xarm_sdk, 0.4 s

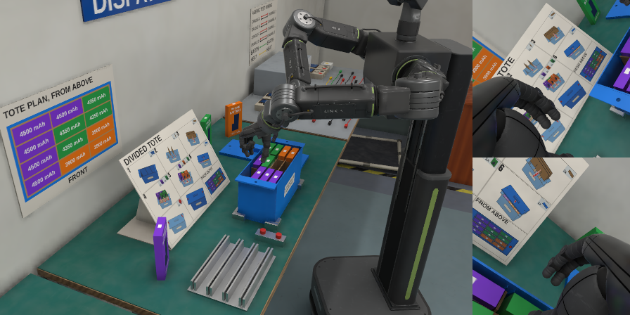R 489 36 204, 1 0 -100, 84 -55 1, 36, tips 13 15 105, 20 64 105, 6 63 105, -8 34 56, -18 33 50. L 562 358 303, 0 0 -100, -65 76 0, 36, tips 12 -15 104, 20 -64 105, 5 -63 105, -8 -34 55, -18 -33 50. Base. Camera 685 1378 839, -6 -88 -47, -100 6 2
right.set_servo_cartesian([489.0, 35.6, 203.6, 179.3, -0.3, 56.9])
right.set_gripper_position(378)
right.move_thumb(12.8, 15.2, 104.8)
right.move_index(19.8, 63.7, 104.9)
right.move_middle(5.6, 63.5, 105.2)
right.move_ring(-8.3, 33.7, 55.5)
right.move_little(-18.1, 32.7, 49.6)
left.set_servo_cartesian([562.5, 358.0, 303.3, 179.9, 0.2, -139.6])
left.set_gripper_position(380)
left.move_thumb(12.5, -14.9, 104.5)
left.move_index(20.2, -63.6, 105.1)
left.move_middle(4.9, -63.5, 105.0)
left.move_ring(-8.4, -33.9, 55.4)
left.move_little(-18.0, -33.2, 50.3)
base.move(0.0, 0.0, 0.0)

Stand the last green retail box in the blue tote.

right.set_servo_cartesian([489.4, 38.4, 203.3, 179.2, -0.2, 56.9])
right.set_gripper_position(379)
right.move_thumb(12.7, 15.5, 104.8)
right.move_index(19.8, 63.8, 104.9)
right.move_middle(5.6, 63.4, 105.2)
right.move_ring(-8.3, 33.8, 55.6)
right.move_little(-17.8, 33.1, 49.5)
left.set_servo_cartesian([562.9, 361.0, 302.0, 180.0, 0.0, -139.7])
left.set_gripper_position(384)
left.move_thumb(12.6, -14.3, 104.5)
left.move_index(20.2, -63.6, 105.0)
left.move_middle(4.9, -63.4, 105.0)
left.move_ring(-8.7, -34.3, 54.7)
left.move_little(-17.8, -33.3, 50.3)
base.move(30.4, 89.9, -5.3)
